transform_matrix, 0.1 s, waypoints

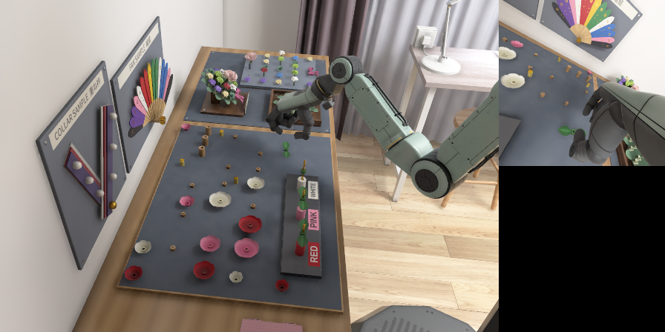R 614 -116 70, 0 5 -100, 99 12 1, 19, tips 22 29 129, 23 83 130, 8 52 90, -13 49 80. Base. Camera 204 868 809, 37 -68 -63, -86 -50 4
matrix: -0.125 0.992 0.002 0.614 0.991 0.125 0.046 -0.116 0.045 0.007 -0.999 0.070; gripper: 0.019; thumb: 0.022 0.029 0.129; index: 0.023 0.083 0.130; middle: 0.008 0.052 0.090; ring: -0.013 0.049 0.080
base: 0.000 0.000 0.000

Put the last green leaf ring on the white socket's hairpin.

matrix: -0.161 0.987 0.010 0.631 0.986 0.161 0.047 -0.141 0.045 0.017 -0.999 0.044; middle: 0.008 0.052 0.089; ring: -0.013 0.049 0.079
